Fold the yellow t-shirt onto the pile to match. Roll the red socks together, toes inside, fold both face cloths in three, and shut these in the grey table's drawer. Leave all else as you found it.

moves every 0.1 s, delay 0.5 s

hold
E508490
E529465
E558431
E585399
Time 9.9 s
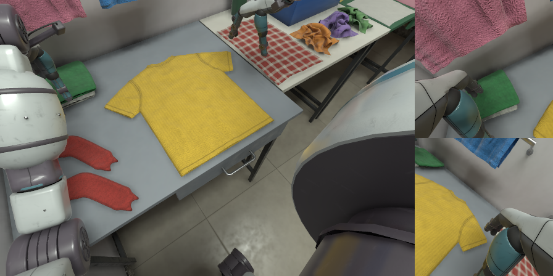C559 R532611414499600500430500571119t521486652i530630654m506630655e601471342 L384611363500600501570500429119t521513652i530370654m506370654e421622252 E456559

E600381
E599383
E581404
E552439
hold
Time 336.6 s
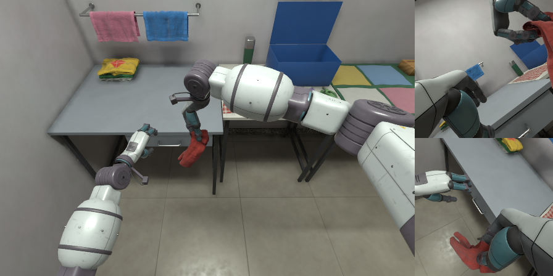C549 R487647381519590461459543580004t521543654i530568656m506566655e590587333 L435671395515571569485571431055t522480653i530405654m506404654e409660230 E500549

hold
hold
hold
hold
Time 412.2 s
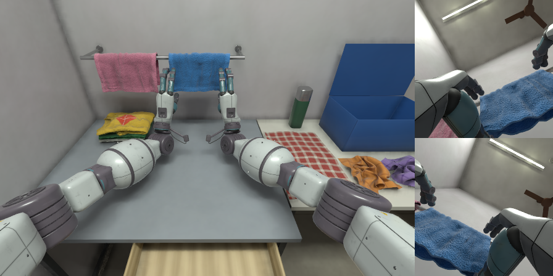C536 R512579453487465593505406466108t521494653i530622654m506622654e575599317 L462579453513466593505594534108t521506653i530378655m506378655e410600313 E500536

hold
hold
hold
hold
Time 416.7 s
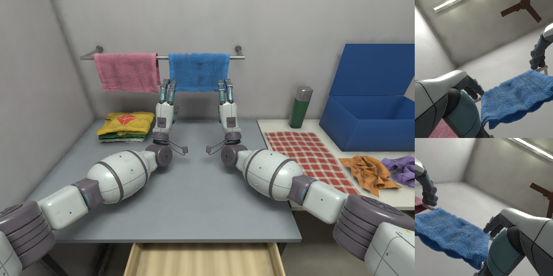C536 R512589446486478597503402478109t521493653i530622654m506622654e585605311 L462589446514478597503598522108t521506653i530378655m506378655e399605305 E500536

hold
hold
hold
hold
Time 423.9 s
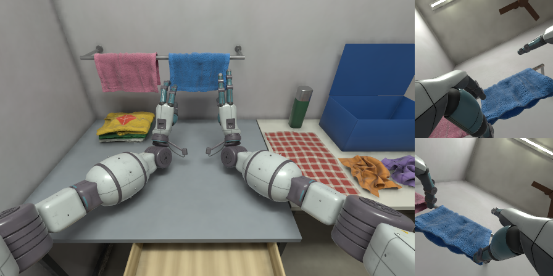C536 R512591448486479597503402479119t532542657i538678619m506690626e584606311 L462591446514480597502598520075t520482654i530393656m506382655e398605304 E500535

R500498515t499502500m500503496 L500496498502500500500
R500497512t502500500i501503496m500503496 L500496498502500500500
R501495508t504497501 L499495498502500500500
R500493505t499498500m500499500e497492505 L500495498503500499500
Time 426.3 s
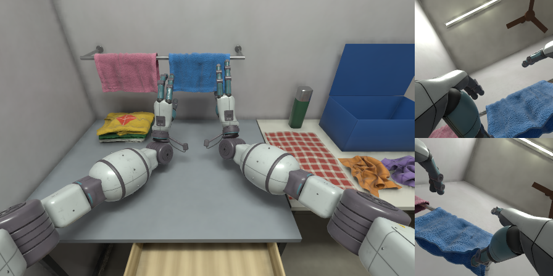C536 R510583450486478597503402478119t531535657i538678619m506690626e583603313 L462580442513463592505593536108t521506653i530378655m506378654e401605306 E500536

hold
hold
hold
hold
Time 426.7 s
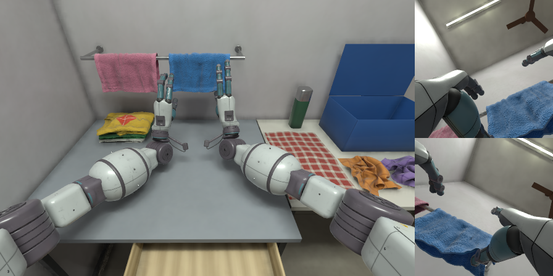C536 R510583449486478597503402478119t532536657i538678619m506690626e584603313 L462580442513463592505593537108t521506653i530378655m506378654e401604306 E500536

hold
R500500499
R500499498
R500498496
R500497494
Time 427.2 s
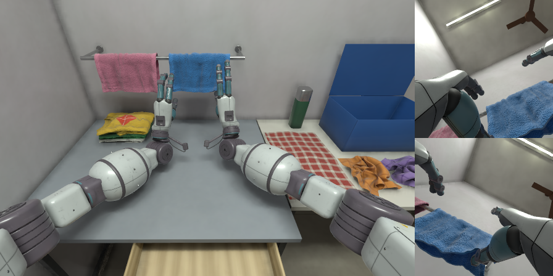C536 R510583449486478597503402478119t532536657i538678619m506690626e584603313 L462580442513463592505593537108t521506653i530378655m506378654e401604306 E500536

R500496492
R500496493
R501497495
R500498497
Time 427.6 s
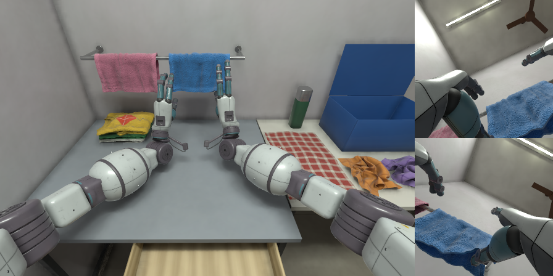C536 R510583448486478597503402478119t532536657i538678619m506690626e584603312 L462580442513463592505593537108t521506653i530378655m506378654e401605306 E500536

hold
hold
hold
hold
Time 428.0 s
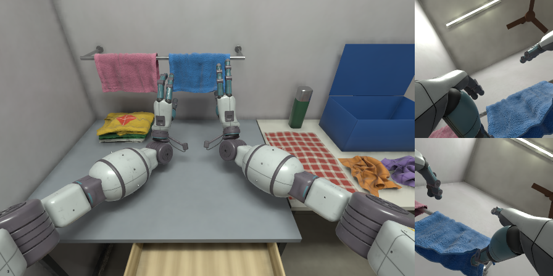C536 R510582446486478597503402478119t532536657i538678619m506690626e587604311 L462580442513463592505593537108t521506653i530378655m506378654e401604307 E500536

Rt498498500i499496505m500494506
Rt496498500i497497503m499492508
Rt494499500i495497503m499492508
Rt495498500i496493507m499492507
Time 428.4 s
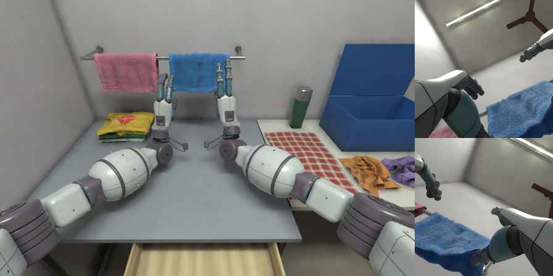C536 R510581445486478597503402478119t532536657i538678619m506690626e588604311 L462580442513463592505593537108t521506653i530378655m506378654e401604306 E500536

Rt496498500i499493507m498492507
Rt497496500i503492507m497491507
Rt497494501i504492507m496491507
Rt497493500i503492506m497491506
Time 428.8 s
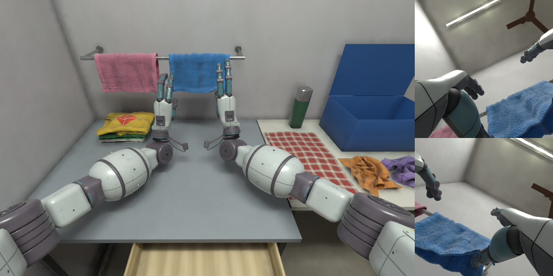C536 R510581445486478597503402478119t529535657i536674623m506684632e588604311 L462580442513463592505593537108t521506653i530378655m506378654e401604306 E500536

Rt495494500i501492506m499491506
Rt494496500i500492506m500491506
Rt495494500i500492506m500490506
Rt498498500i500491505m500490505
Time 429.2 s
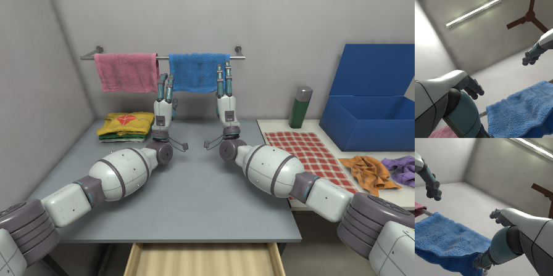C536 R510581445486478597503402478117t524532657i535666630m503674640e588604311 L462580442513463592505593537108t521506653i530378655m506378654e401605306 E500536

Rt500502500i499491505m500490505
Ri499491505m500490505
Ri499491504m501490504
Ri499491504m501490504
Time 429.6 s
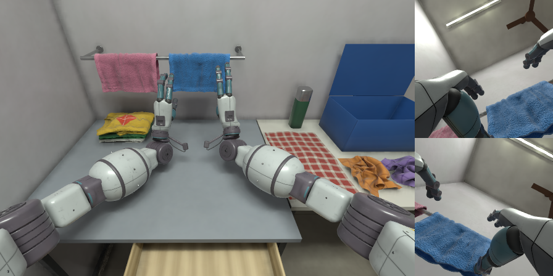C536 R510581445486478597503402478113t518526658i537656638m501662648e588604311 L462580442513463592505593537108t521506653i530378655m506378654e401605306 E500536

Ri499491504m501490504
Rt500501500i499491503m500490503
Rt501502500i499491503m500490503
Ri499491503m500489503
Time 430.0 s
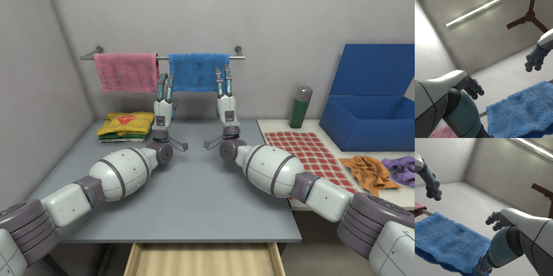C536 R510581445486478597503402478101t517526658i536645645m501650655e588604311 L462580442513463592505593537108t521506653i530378655m506378654e401604306 E500536

Ri500493502m501489502
Rt500501500i500493502m501489502
Rt500501500i500493502m501489501
Ri499494502m500489501
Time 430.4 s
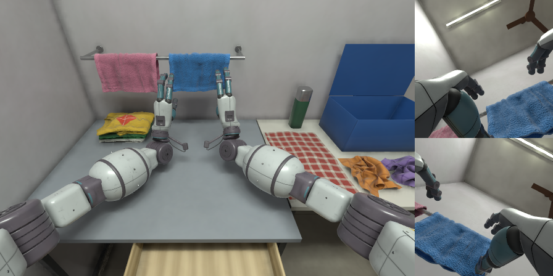C536 R510581445486478597503402478088t517527658i535633649m502637659e588604311 L462580442513463592505593537108t521506653i530378655m506378654e401604306 E500536

Ri499493502m500489501
Ri499493502m500489501
Ri500493502m501489500
Ri500492501m501489500
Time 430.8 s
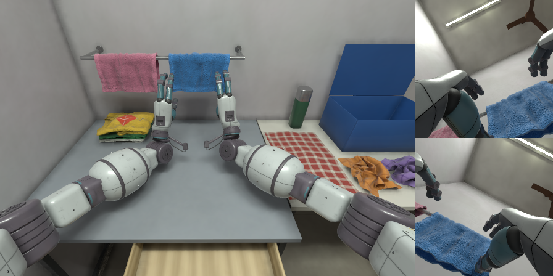C536 R510581445486478597503402478074t518529658i534624652m503623662e588604311 L462580442513463592505593537108t521506653i530378655m506378654e401604306 E500536

Ri499491501m501490499
Ri499491501m500490499
Ri499493501m500490499
R500500500501500500500t504480497i497507499m501514494 L500501500501500499500t500496500i500503500m500504500
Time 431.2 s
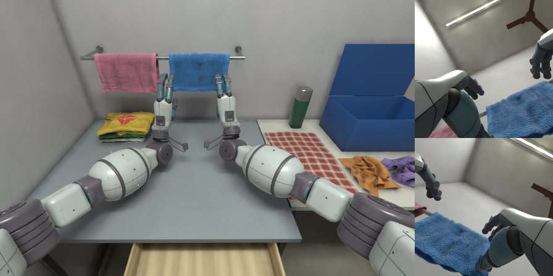C536 R510581445486478597503402478063t518530658i533616655m503610663e588604311 L462580442513463592505593537108t521506653i530378655m506378654e401604306 E500536

R501501499502500501500t504479497i497510498m502516494 Lt500494500i500504500m500505500
R502501499504500501500t503478497 L500502499502500500500i500504500m500505500
R503502499505500501500t500485497m501508497 L500501499502500500500t500496500i500504500m500505500
R503501498507500501500t500491498i500501500 L500502499503500500500t500499500i500501500m499500500
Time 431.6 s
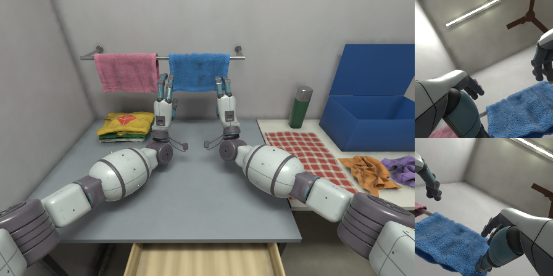C536 R510581445486478597503402478051t518530658i532605656m504597662e588604311 L462580442513463592505593537108t521506653i530378655m506378654e401604306 E500536

R503502498508500501500 L501502499503500499500t500494501i500502500m500502500
R504502498509500501500 L500503499503500499500t500499500i500501500
R503502498509501501500 L500503499503500499500t500498500i500501500m500501500
R503502497508501501500 L499503499503500500500t500494500i500504500m500502500
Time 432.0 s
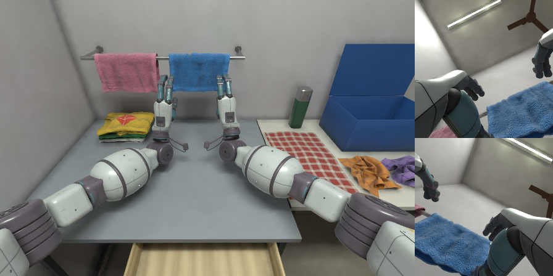C536 R511581445486474596504403474083t522508655i529613654m506610656e586604311 L462580441513461591505592539097t522500653i530382655m506383654e402605307 E500536

R502502497507500501500 L500503499503500500500t500501500i500501500m500501500
R502502498506500501500 L500502499503500500500
R502502499505500501500
R501501499 L500501500501500500500
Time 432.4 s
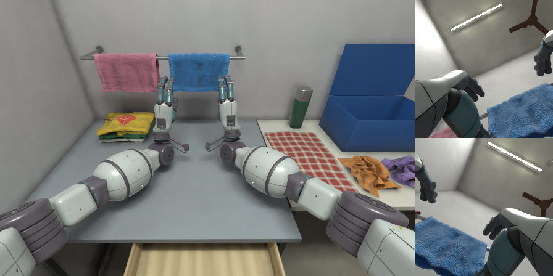C536 R512582443487462592505407462092t521502653i530614655m506614655e580604313 L462581441513457589506590543092t522497653i530384655m506385654e405605308 E500536

hold
hold
hold
R501502506 L500499506e506496507
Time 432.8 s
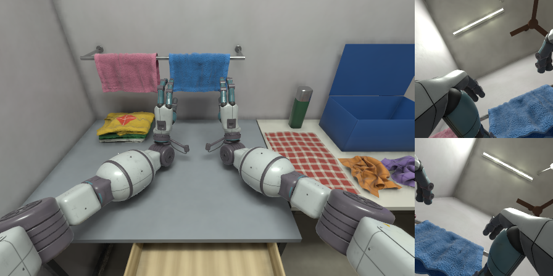C536 R513582443488455588506411455092t521502653i530614655m506614655e577604314 L462582440513454588506589546091t522497654i530386655m506386654e407606309 E500535

R501502511 L500499513e513493510
R500501516 L501499517e519492512
R500500517 L501501517e520493512
R500498517 L500498517
R500496517 L500496517
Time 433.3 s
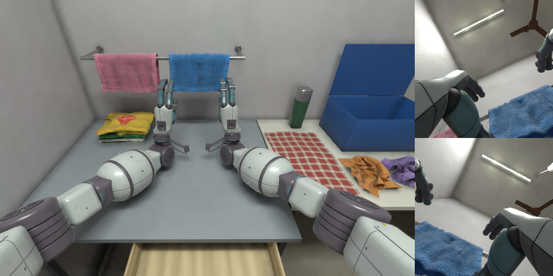C536 R513582442488453588507412454092t521502653i530614655m506614655e575604314 L462582440513453587506588546092t522498653i530386655m506386654e408606309 E500536

R500493516 L500492517
R499491515 L500492515
R500493513 L500493513
R500494511 L500493510
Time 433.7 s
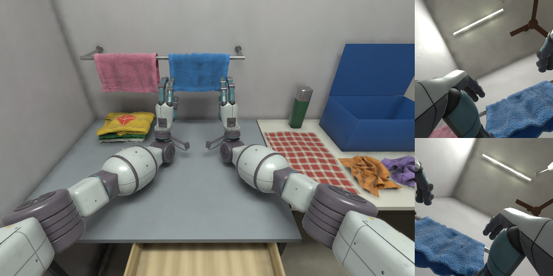C536 R513583448488453587507412454092t521502653i530614655m506614655e568602317 L462582446513453587506588547092t522498653i530386655m506386654e414602313 E500536

R500495507 L500494507
R500496504 L499496504
R500496500 L500496501
R500496498 L501496497
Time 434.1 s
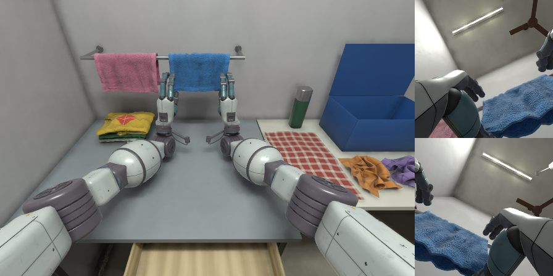C536 R513580454487453587507412454092t521502653i530614655m506614655e558598320 L462580453513453587506588547092t522498653i530386655m506386654e423599317 E500536

R501496494 L500497494
R500496491e522503499 L500497491
R500497489 L499497490
R499496488 L500496488
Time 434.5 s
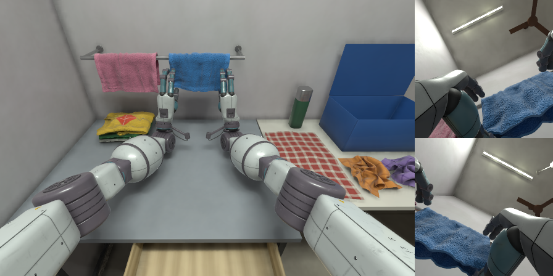C536 R513578457488453588507412454092t521502653i530614655m506614655e553595322 L462577456513453587506588547092t522498653i530386655m506386654e427596319 E500536

R500497488 L500496487
R501495488 L500495487
R500495488 L500495488
R500495489 L499496490
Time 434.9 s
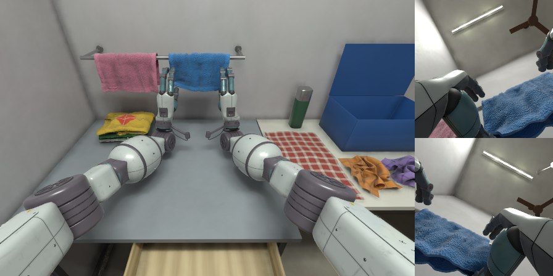C536 R514577455488454588507411454092t521502653i530614655m506614655e560596321 L462576454512453588506588546092t522498653i530386655m506386654e422597318 E500536

R500496492 L500496492
R500497495 L500497495
Le496497500
R500500499 L500500499
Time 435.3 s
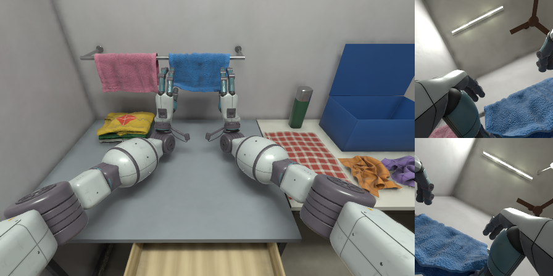C536 R513575451488454588507411454092t522502653i530614655m506614655e569598319 L462574449512453588506589546092t522498653i530386655m506386654e414600314 E500536

hold
hold
hold
hold
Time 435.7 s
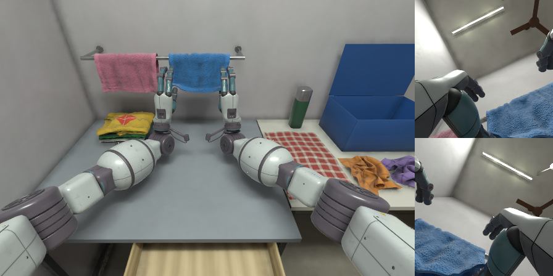C536 R513573447488454588507411454092t522502653i530614655m506614655e574599317 L462573446513453588506588546092t522498653i530386655m506386654e409601312 E500536

hold
hold
hold
hold
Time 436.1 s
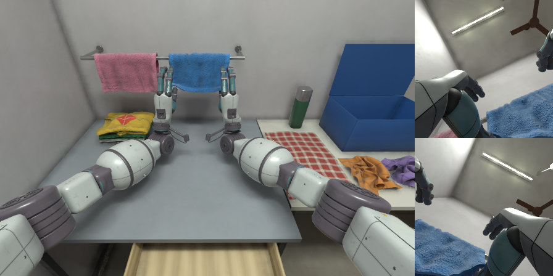C536 R513573447488453588507411454092t522502653i530614655m506614655e574599317 L462573445513453587506588546092t522498653i530386655m506386654e408600312 E500536

hold
hold
hold
hold
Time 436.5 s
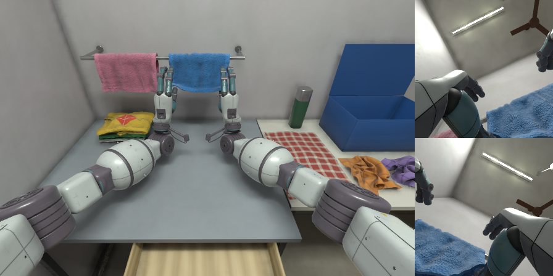C536 R513573447488453588507412454092t522502653i530614655m506614655e574599317 L462573445513453587506588546092t522498653i530386655m506386654e409600312 E500536

hold
hold
hold
hold
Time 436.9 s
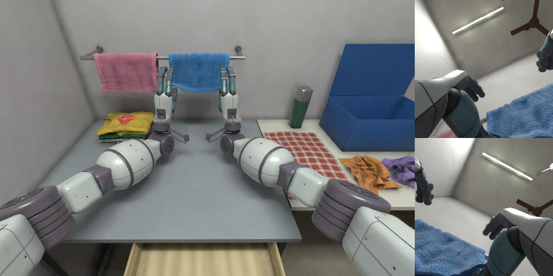C536 R513573447488453588507412454092t522502653i530614655m506614655e574599317 L462573445513453587506588546092t522498653i530386655m506386654e409600312 E500536

hold
hold
hold
hold
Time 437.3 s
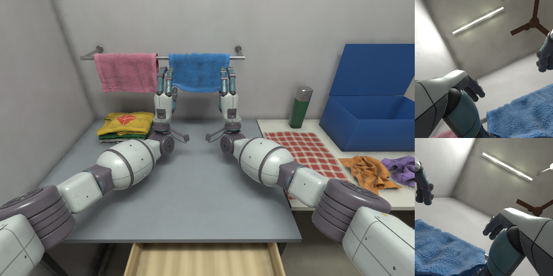C536 R513573447488453588507412454092t522502653i530614655m506614655e574599317 L462573445513453587506588546092t522498653i530386655m506386654e409600312 E500536

hold
hold
hold
hold
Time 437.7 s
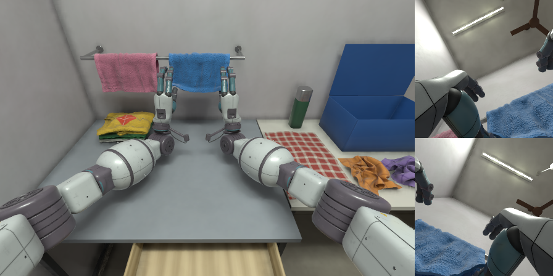C536 R513573447488453588507412454092t522502653i530614655m506614655e574599317 L462573445513453587506588546092t522498653i530386655m506386654e409600312 E500536

hold
hold
hold
hold
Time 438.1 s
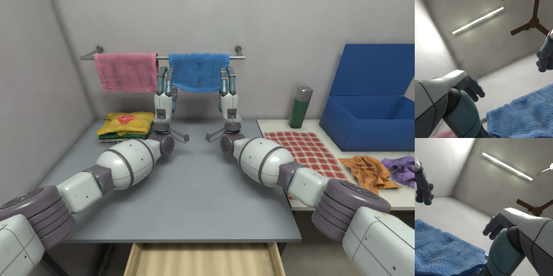C536 R513573447488453588507412454092t522502653i530614655m506614655e574599317 L462573445513453587506588546092t522498653i530386655m506386654e409600312 E500536

hold
hold
hold
hold
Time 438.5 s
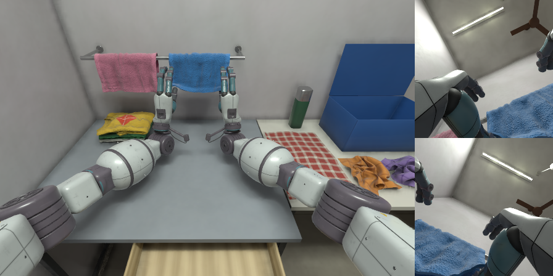C536 R513573447488453588507412454092t522502653i530614655m506614655e574599317 L462573445513453587506588546092t522498653i530386655m506386654e409600312 E500536

hold
hold
hold
hold
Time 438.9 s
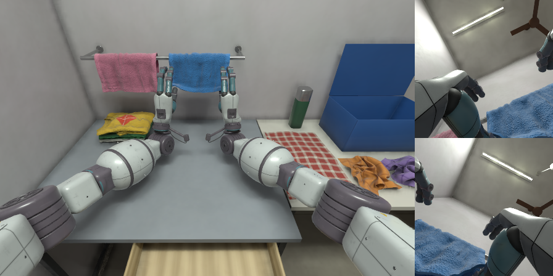C536 R513573447488453588507412454092t522502653i530614655m506614655e574599317 L462573445513453587506588546092t522498653i530386655m506386654e409600312 E500536

hold
hold
hold
hold
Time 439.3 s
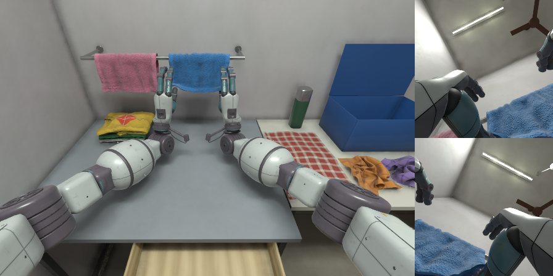C536 R513573447488453588507412454092t522502653i530614655m506614655e574599317 L462573445513453587506588546092t522498653i530386655m506386654e409600312 E500536

hold
hold
hold
hold
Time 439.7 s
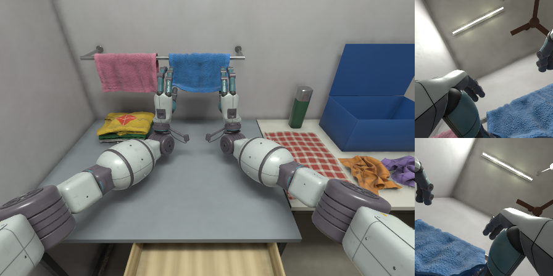C536 R513573447488453588507412454092t522502653i530614655m506614655e574599317 L462573445513453587506588546092t522498653i530386655m506386654e409600312 E500536

hold
hold
hold
hold
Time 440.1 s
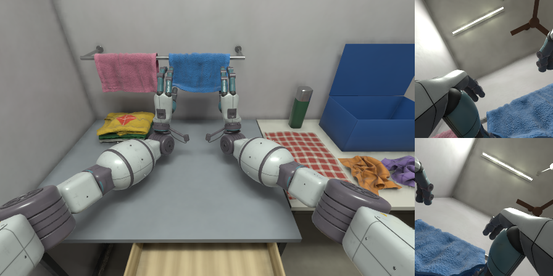C536 R513573447488453588507412454092t522502653i530614655m506614655e574599317 L462573445513453587506588546092t522498653i530386655m506386654e409600312 E500536

hold
Rt500504500i500496500m500497500 Lt500498500i500502500m500504500
Rt500506500i500495500m500495500 Lt500496500i500504500m500505500
Ri500495500 Lm500505500
Rt500505500i500495500m500495500 Lt500496500i500504500m500505500
Rt500505500i500495500m500495500 Lt500496500i500504500m500505500
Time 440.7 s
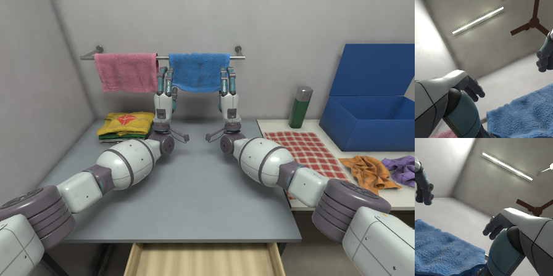C536 R513573447488453588507412454092t522502653i530614655m506614655e574599317 L462573445513453587506588546092t522498653i530386655m506386654e409600312 E500536

Rt500505500i500495500m500495500 Li500504500m500505500
Rt500505500i500495500m500495500 Lt500496500i500504500m500505500
Rt500504500i500495500m500495499 Lt500496500i500504500m500505500
Rt500504500i500495500m500495499 Li500504500m500505500
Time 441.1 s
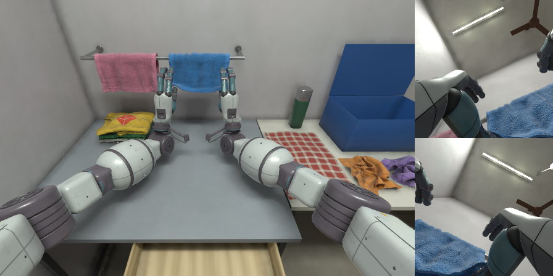C536 R513573447488453588507412454083t522506653i529610655m506610655e574599317 L462573445513453587506588546085t522495653i530389655m506390654e409600312 E500536

Rt500504500i500495500m500495500 Lt500496500i500504500m500505500
Rt500504500i500495500m500495500 Lt500496500i500504500m500505500
Rt500504500i500495500m500496500 Lt500496500i500505500m500505500
Rt500504500i500495500m500495500 Lt500496500i500505500m500505500
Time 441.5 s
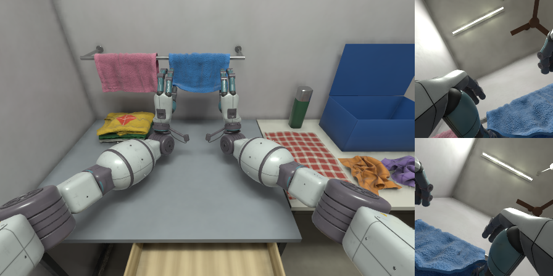C536 R513573447488453588507412454072t522512653i529604654m506604655e574599317 L462573445513453587506588546076t522491653i530393655m506396655e409600312 E500536

Rt500504500i500495500m500495500 Lt500496500i500505500m500505500
Rt500504500i501495500m500495500 Lt500496500i500505500m500505500
Rt500504500i501495500m500495500 Lt500496500i500505500m500505500
Rt500504500i500495500m500495500 Lt500496500i500506500m500505500
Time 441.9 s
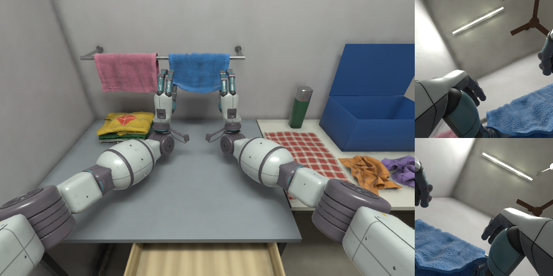C536 R513573447488453588507412454061t522516653i529597655m506598654e574599317 L462573445513453587506588546066t522487653i530398655m506402655e409600312 E500536

Rt500504500i500495500m500496500 Lt500495500i500506500m500505500
Rt500504500i500495500m499495500 Lt500495500i500506500m500505500
Rt500504500i500495500m499496500 Lt500495500i500506500m500505500
Rt500504500i500495500m500495500 Lt499495500i500506500m500505500
